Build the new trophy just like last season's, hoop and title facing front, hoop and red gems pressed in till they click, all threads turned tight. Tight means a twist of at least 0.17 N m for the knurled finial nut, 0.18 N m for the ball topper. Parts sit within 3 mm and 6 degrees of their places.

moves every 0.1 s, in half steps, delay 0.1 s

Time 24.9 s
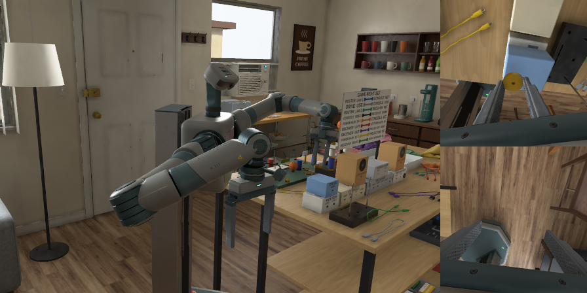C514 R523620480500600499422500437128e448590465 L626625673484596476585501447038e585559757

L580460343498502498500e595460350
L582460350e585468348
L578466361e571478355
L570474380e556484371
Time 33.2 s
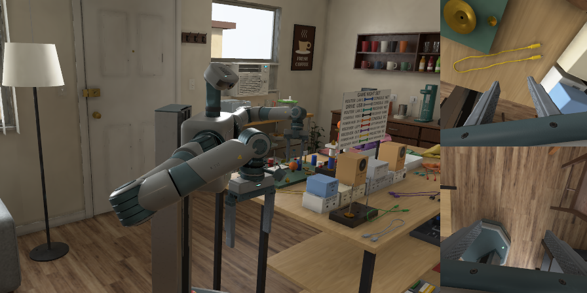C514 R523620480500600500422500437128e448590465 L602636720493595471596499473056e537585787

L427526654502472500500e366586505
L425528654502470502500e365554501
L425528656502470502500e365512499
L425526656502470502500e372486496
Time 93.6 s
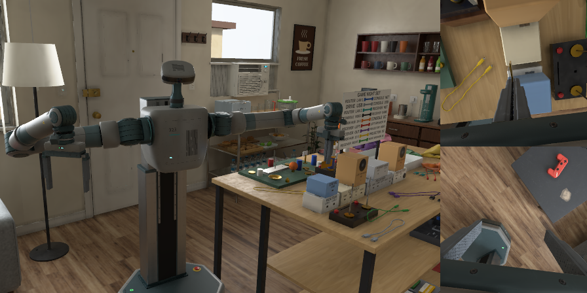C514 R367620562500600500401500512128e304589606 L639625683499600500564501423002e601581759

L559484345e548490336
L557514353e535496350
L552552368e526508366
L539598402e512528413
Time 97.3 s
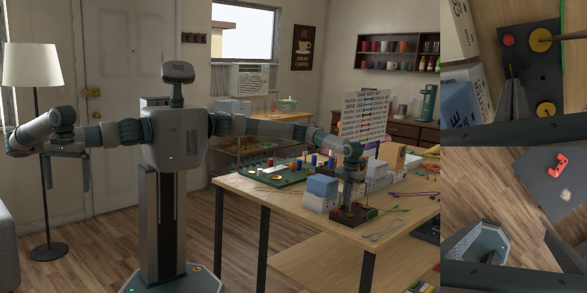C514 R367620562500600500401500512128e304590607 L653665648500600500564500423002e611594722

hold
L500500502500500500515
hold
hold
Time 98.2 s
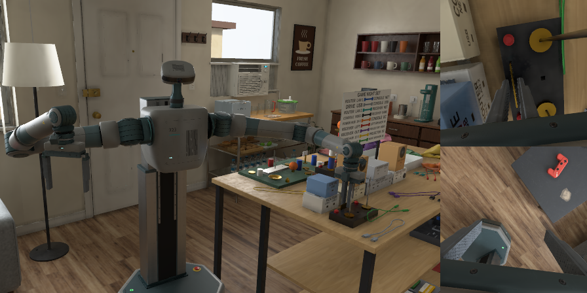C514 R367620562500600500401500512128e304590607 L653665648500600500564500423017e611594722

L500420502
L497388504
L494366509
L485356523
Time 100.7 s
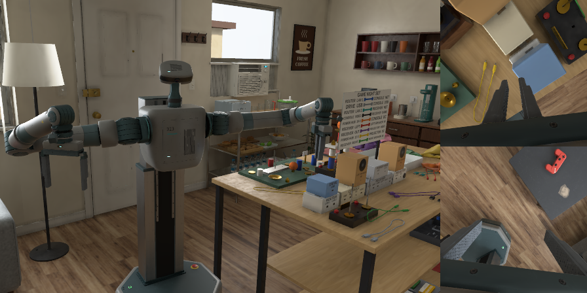C514 R361621571499600500401499513128e298590616 L625620688500600500519501402022e597581764

B439500497
B439500497
B442500497
B446500498
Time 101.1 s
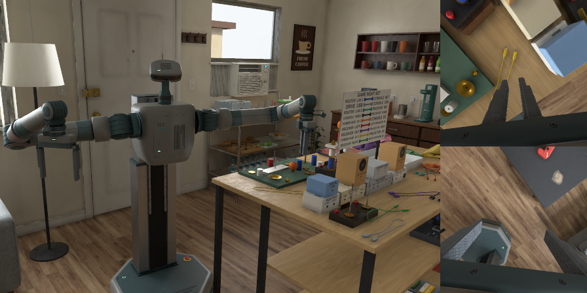C514 R346620594500600499401500514128e284590639 L611619709500600500518500402022e584581784

B454500498
B464500498
B477501498
B489501499
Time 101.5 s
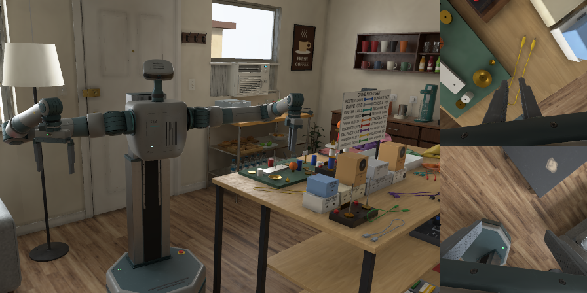C514 R334620613500600499401500514128e273589657 L600619726500600500517500401022e574581800

B493504500
B484510499
B472519497
B461526496
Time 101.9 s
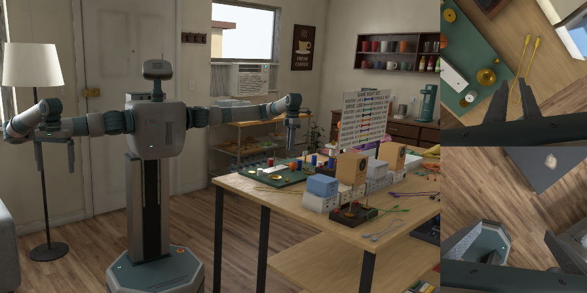C514 R333621616500600500401500515128e272589664 L599620728500600500517500401022e573581806

B454530496
B451531496
B454530496
B460526496
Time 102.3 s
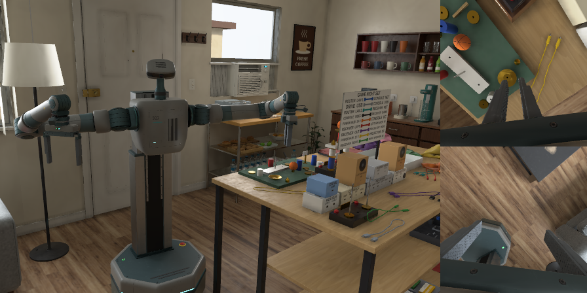C514 R332620643500600499401500516128e271590689 L600619752500600500516500401022e575581827

B469521497
B479514498
hold
hold
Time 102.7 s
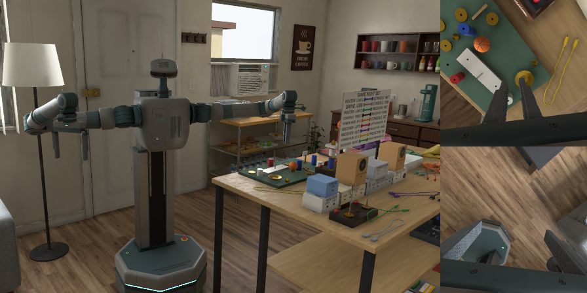C514 R333620661500600499401500517128e272589706 L601620767500600500515500401022e577581842

hold
hold
hold
hold
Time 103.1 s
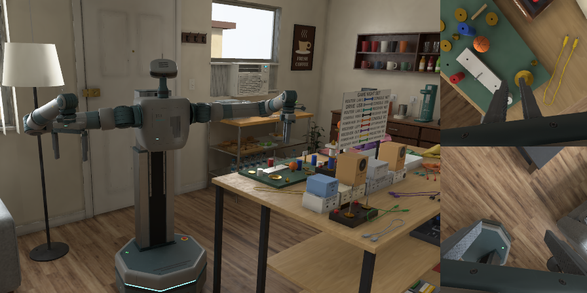C514 R332621659500600500401500517128e272589707 L601620766500600500515500401022e577581842

L505502513500498500500
L516506524500496500500
L533514550500490500500
L549522580500484500500
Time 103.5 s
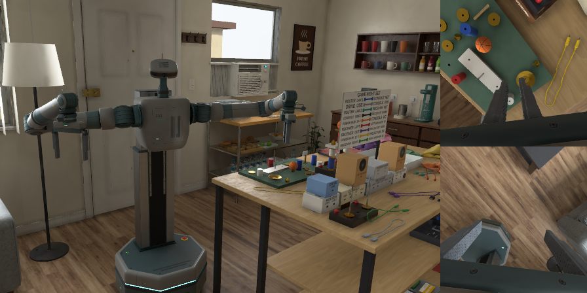C514 R333620660500600500401500517128e272589707 L602620768500600500515500401022e576581843

L565530610500478500500
L577536628500474500500
L587540641500472500500
L590542645500472498500
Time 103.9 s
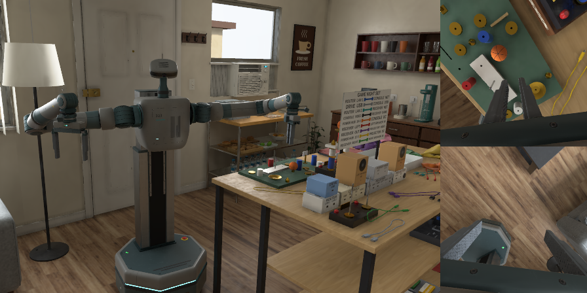C514 R332620660500600500401500517128e272589707 L611624782499600500526500403022e571581853

L592542648500472498500
L592542648500470498500e470502547
L592542648500470498500
L592542648500470498500
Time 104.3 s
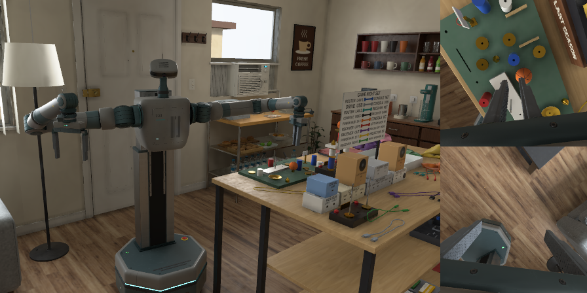C514 R333620660500600500401500517128e272589707 L626631805499600500541500409022e566580863

L592542648500470498500
L590542645501472496500
L583540634501474496500
L570538617503478496500
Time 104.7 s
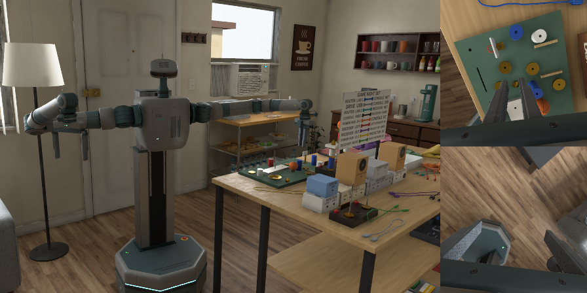C514 R333620660500600500401500517128e272589707 L639638826498600499553500415022e565580864

L547536579503484496500
R498500500 L526534542
L509524516
hold
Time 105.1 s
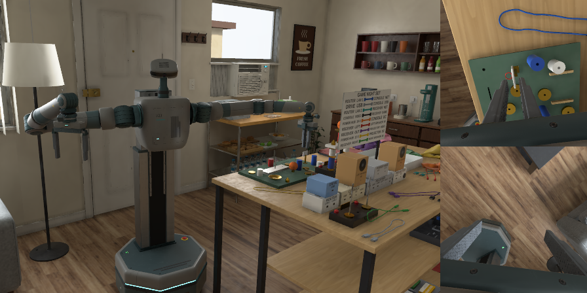C514 R333620660500600500401500517128e272589707 L649644843499600499563500422022e567581861

hold
L500500502500500500500
hold
hold
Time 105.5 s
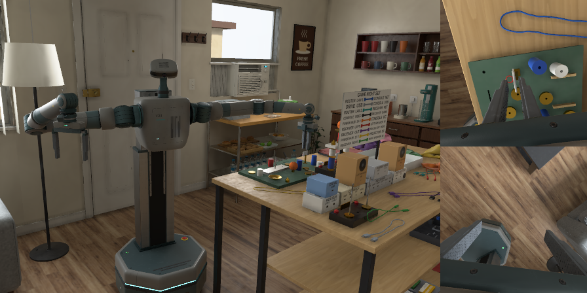C514 R333620660500600500401500517128e272589707 L650647844500600500564500423022e567581861

L498498500
hold
hold
L496496499
L496496497
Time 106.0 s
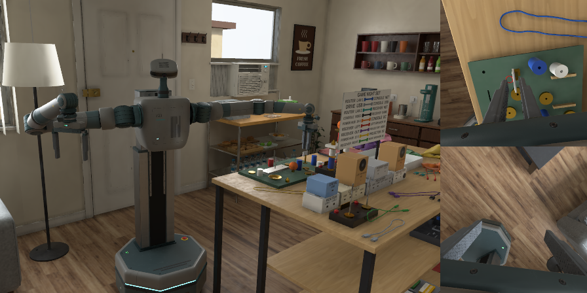C514 R333620660500600500401500517128e272589707 L650647844500600500564500423022e567581861

hold
hold
hold
L498508500
L496520499
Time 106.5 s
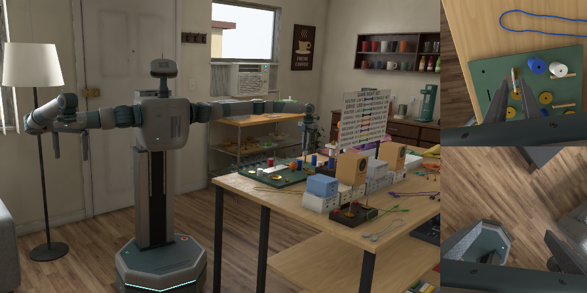C514 R333620660500600500401500517128e272589707 L650647844500600500564500423022e567581861

L496536499
L496546501
L498542502
L498530502
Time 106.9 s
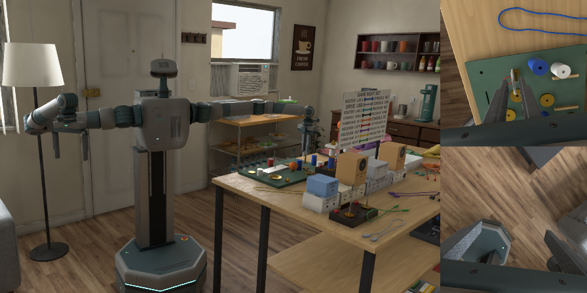C514 R333620660500600500401500517128e272589707 L650652843500600500564500423022e567581861

L498516502
hold
hold
L498498502500500500478
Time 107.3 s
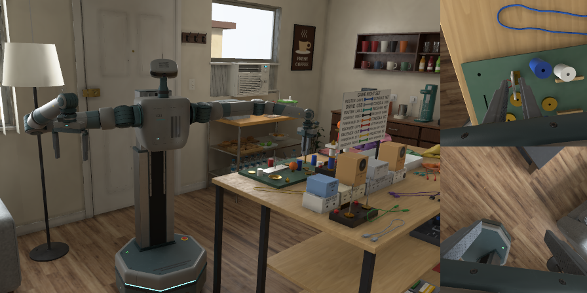C514 R333620660500600500401500517128e272589707 L650656843500600500564500423022e567581861

hold
hold
hold
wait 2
L498486502
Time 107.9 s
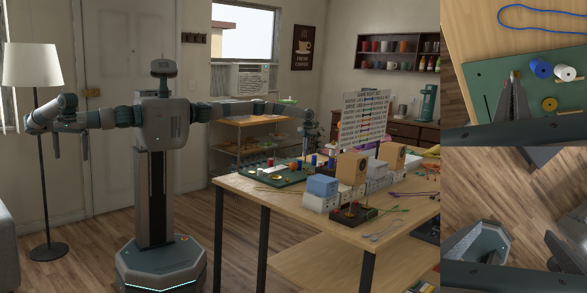C514 R333620660500600500401500517128e272589707 L650656843500600500564500423003e567581861

L498470500
L493444492e494502509
L484424478500504498500
L462422445500512498500
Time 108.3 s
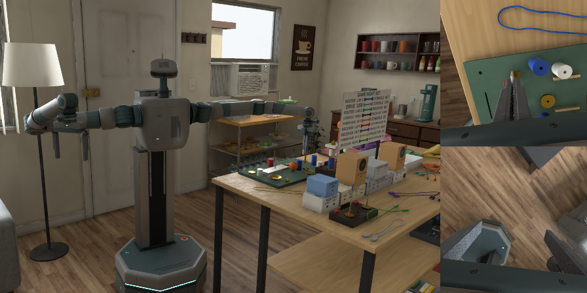C514 R333620660500600500401500517128e272589707 L649651843500600500563500423003e567581861

L441430412500520500500
L424442384500526500500
L414448372500530502500
L411452367500530502500
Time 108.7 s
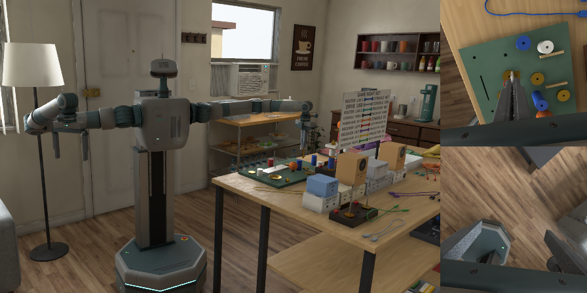C514 R333620660500600500401500517128e272589707 L641640829501600501555500416003e564580865

L410452365498530502500
L410452365498530502500e517508479
L410454365497530504500
L410452363499532504500
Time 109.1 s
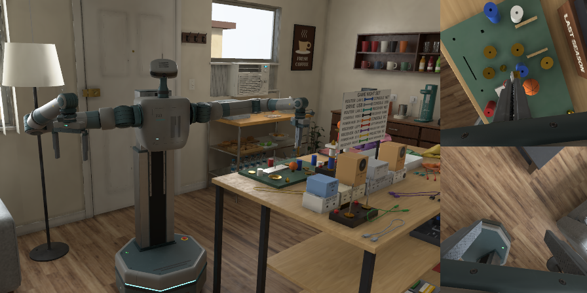C514 R333620660500600500401500517128e272589707 L627633807501600500540500408003e565580864

L410454363500532502500
L410454363500532502500
L411454367500530502500
L419458381500526502500
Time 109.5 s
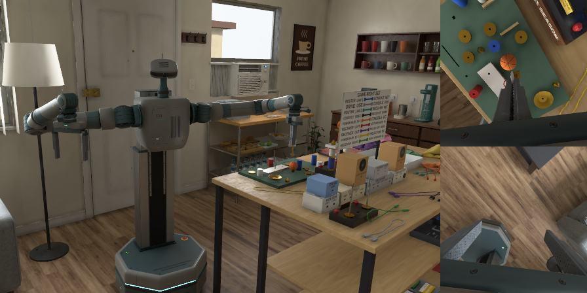C514 R333620660500600500401500517128e272589707 L615627788501600500526500403003e570581856

L429462397500522502500
L447472422498518502500
L462480447
L479488471498508502500
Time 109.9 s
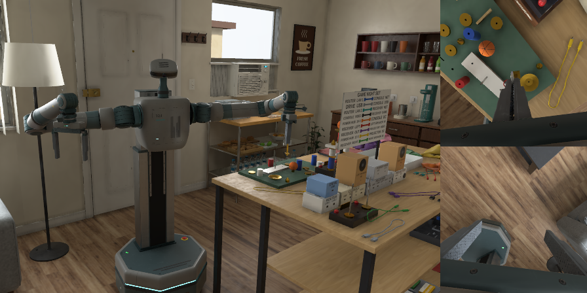C514 R333621660500600500401500517128e272589707 L603620769500600500512500401003e575581845

L490494488500504500500
hold
L498498500
hold
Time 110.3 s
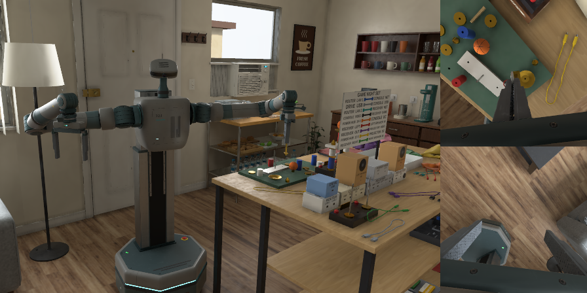C514 R333620660500600500401500517128e272589707 L601619767500600500510500400003e577581842

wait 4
L500500502
hold
hold
B503498500
B512492501
B524484502
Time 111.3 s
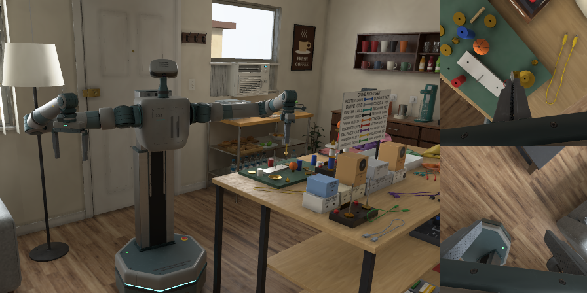C514 R333620659500600499401500517128e272589706 L601619766500600500510500400003e577581842

B534477503
B542471504
B547468504
B549468504
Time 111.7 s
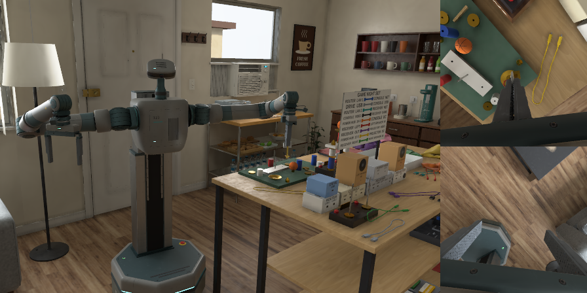C514 R332620642500600499401500516128e271589689 L600620751500600500510500401003e575581826

L499498504 B546470504
B540473504
B531479503
B520486502
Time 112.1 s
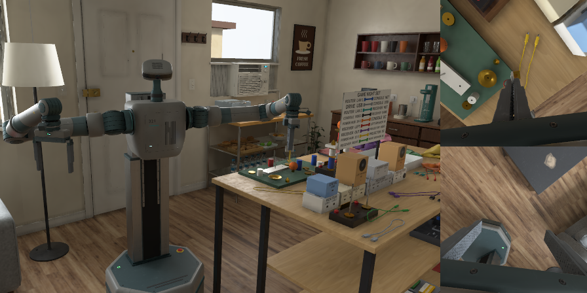C514 R332621616500600500401500515128e271589663 L599620729500600501512501401003e572581805

L500498508 B509494501
B508500501
B517502501
B530501501
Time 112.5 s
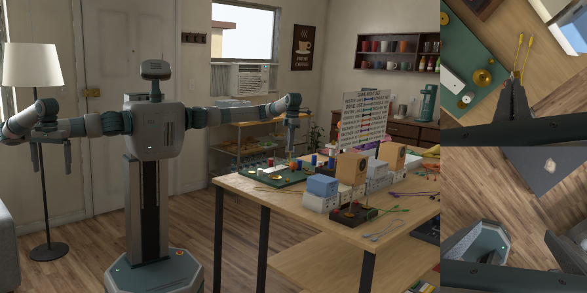C514 R333620610500600499401500514128e271590655 L599619724501600500512499401003e572581799

B542501501
B552502502
B557502502
B559502502
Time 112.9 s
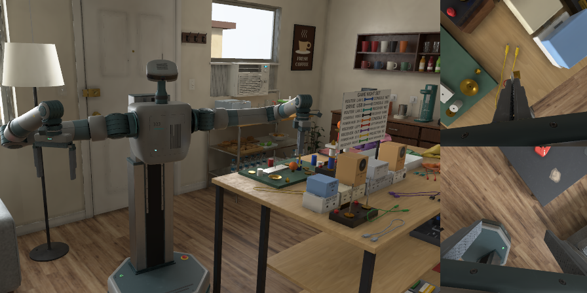C514 R345621592500600500401500514128e281589640 L610619707500600500513500401003e582581784

B558502502
B555502502
B549501502
B540501502
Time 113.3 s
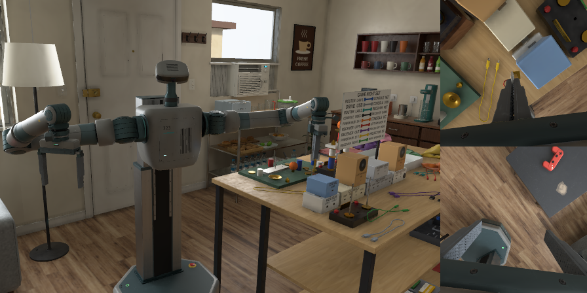C514 R359621570500600500401500513128e295589618 L624620687500600500513500401003e595581764

B529501501
B516501500
hold
hold
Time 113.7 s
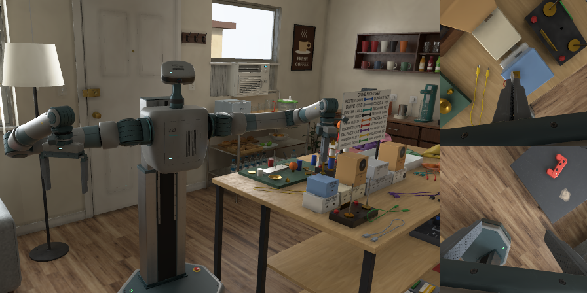C514 R366621561499600500401500513128e303590606 L630620678500600500514500401003e602581754

hold
hold
hold
hold
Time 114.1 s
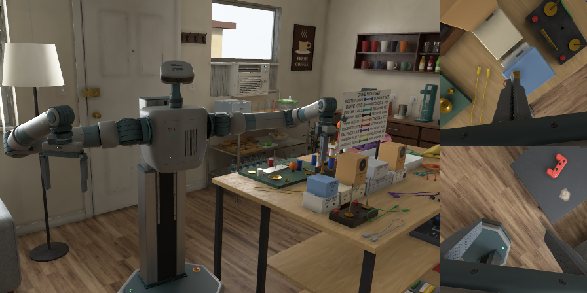C514 R365620562500600499401500513128e303589606 L630619679500600500514500401003e602581754

hold
hold
L500486502
L503476495500498500500
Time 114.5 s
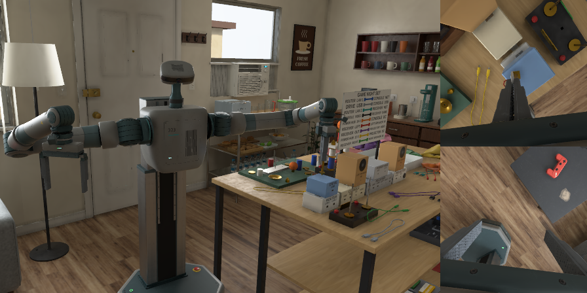C514 R365620562500600500401500513128e303589606 L630619679500600500514500401003e602581754

L517462477500492500500
L532458456500482500500
L556468426500470500500
L574486401500460500500
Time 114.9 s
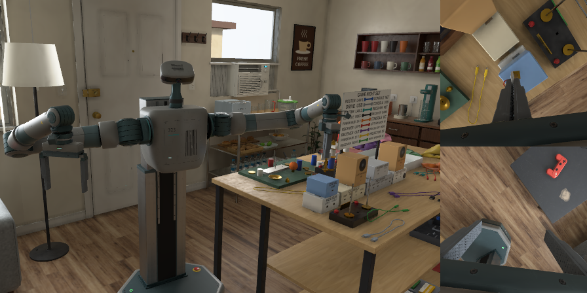C514 R365620562500600500401500513128e303589606 L633614675500600500519500402003e604581749

L588502381500454498500e532490364
L594512374500450498500e525476360
L595526377501446496500e519468359
L592544382499444496500
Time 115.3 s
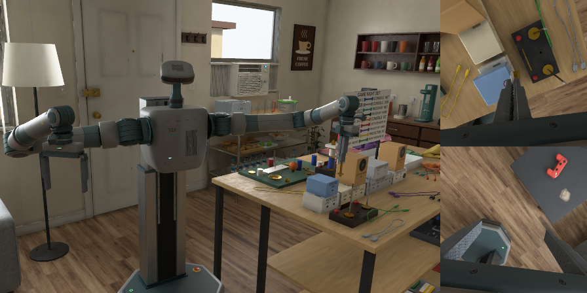C514 R366621562500600500401500513128e303589606 L647615656498600500543501410003e610580728

L580574400499454496500
L564604419499470496500
L544616448499484496500
R500498502 L527612471
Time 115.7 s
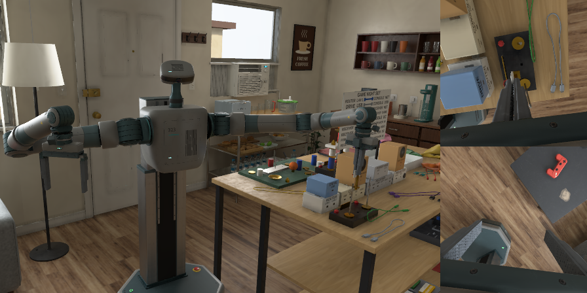C514 R365621562500600500401500513128e303589606 L659626640499600500563501422003e611579708

L512590490
L502564498
L500536502
hold
